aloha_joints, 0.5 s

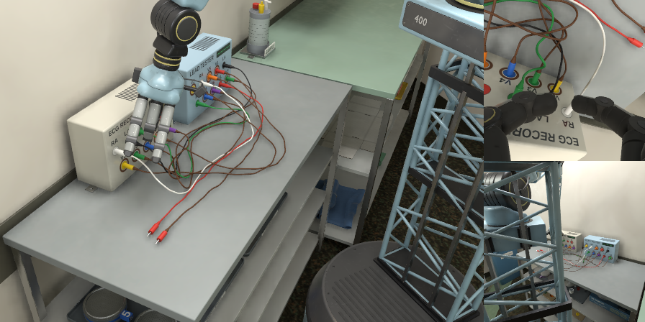R joints 39 57 17 101 -45 12 -49, 729 -296 151, 26 -4 -96, 47 88 10, 16, tips 0 -21 158, 30 125 157, 0 19 160, -30 124 157. Torso joints 755. Base. Camera 1048 683 790, -42 -71 -57, -87 48 4
[0.678, 0.997, 0.305, 1.759, -0.777, 0.213, -0.859, 0.10, 0.000, -0.021, 0.158, 0.030, 0.125, 0.157, 0.000, 0.019, 0.160, -0.030, 0.124, 0.157, 0.755, 0.000, 0.000, 0.000]

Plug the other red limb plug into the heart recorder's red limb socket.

[0.757, 1.156, 0.623, 1.598, -0.881, 0.506, -1.379, 0.10, 0.000, -0.021, 0.158, 0.030, 0.124, 0.157, 0.000, 0.019, 0.160, -0.030, 0.124, 0.157, 0.755, 0.000, 0.000, 0.000]
